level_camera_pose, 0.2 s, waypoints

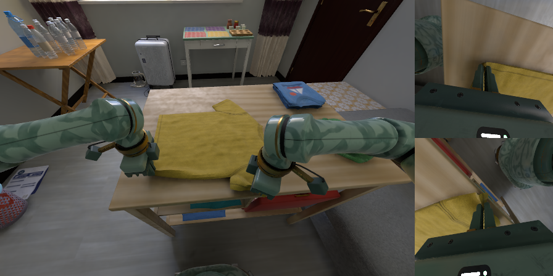R 139 383 153, 0 100 -1, -43 0 -90, 5. L -173 384 204, 0 100 1, -10 -1 100, 5. Base. Head -6 49. Camera 411, 0 75 66, 100 0 0
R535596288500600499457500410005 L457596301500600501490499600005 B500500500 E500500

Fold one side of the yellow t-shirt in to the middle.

R535593290500600500457500410004 L457595301500600501490499600005
